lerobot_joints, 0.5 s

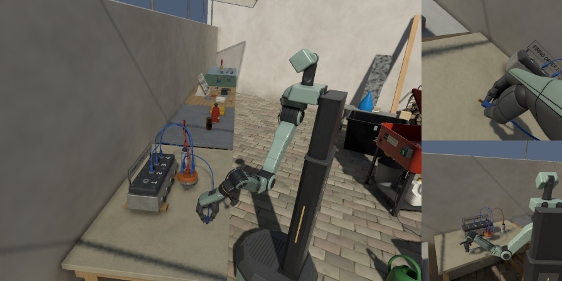R joints -87 33 91 -34 -101 44, 212 626 56, 4 -3 -100, 88 48 2, 10, tips 19 40 149, 30 69 150, 7 69 150, -14 51 68. Torso joints 593. Base. Camera -307 1398 870, 51 -76 -40, -82 -57 4
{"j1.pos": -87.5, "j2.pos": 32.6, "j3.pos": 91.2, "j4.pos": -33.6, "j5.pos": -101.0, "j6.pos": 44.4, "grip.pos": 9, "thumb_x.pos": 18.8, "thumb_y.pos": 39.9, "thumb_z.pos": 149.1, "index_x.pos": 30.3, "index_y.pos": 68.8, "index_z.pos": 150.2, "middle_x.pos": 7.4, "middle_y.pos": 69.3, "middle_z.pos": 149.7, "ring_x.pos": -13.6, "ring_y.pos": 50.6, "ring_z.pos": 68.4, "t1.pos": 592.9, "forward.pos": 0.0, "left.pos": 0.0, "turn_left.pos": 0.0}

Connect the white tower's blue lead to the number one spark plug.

{"j1.pos": -87.7, "j2.pos": 41.1, "j3.pos": 86.9, "j4.pos": -46.2, "j5.pos": -102.6, "j6.pos": 22.8, "grip.pos": 0, "thumb_x.pos": 21.7, "thumb_y.pos": 59.9, "thumb_z.pos": 142.3, "index_x.pos": 28.5, "index_y.pos": 58.5, "index_z.pos": 146.4, "middle_x.pos": 7.0, "middle_y.pos": 60.2, "middle_z.pos": 145.7, "ring_x.pos": -13.6, "ring_y.pos": 51.2, "ring_z.pos": 67.2, "t1.pos": 593.1, "forward.pos": -0.1, "left.pos": 0.0, "turn_left.pos": 0.0}
